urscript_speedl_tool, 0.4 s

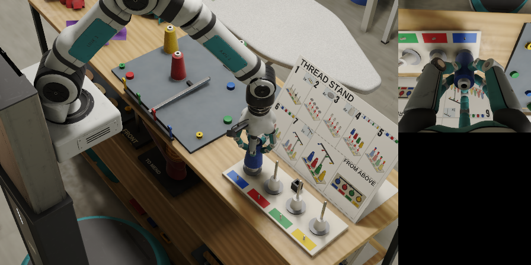R 155 1294 1129, -1 100 0, 25 0 97, 35, tips 0 -25 147, 23 -8 146, 14 20 147, -15 21 147, -24 -8 146. Base. Camera 2259, 0 74 67, 100 0 0

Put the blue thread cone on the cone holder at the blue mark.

speedl(in_tool([0.000, 0.001, 0.042, 0.00, 0.00, 0.00]), a=5)
rq_move(226)
set_thumb([0.000, -0.029, 0.013])
set_index([0.030, -0.011, 0.019])
set_middle([0.021, 0.025, 0.018])
set_ring([-0.020, 0.033, 0.020])
set_little([-0.034, -0.010, 0.020])
set_base([0.000, 0.000, 0.000])
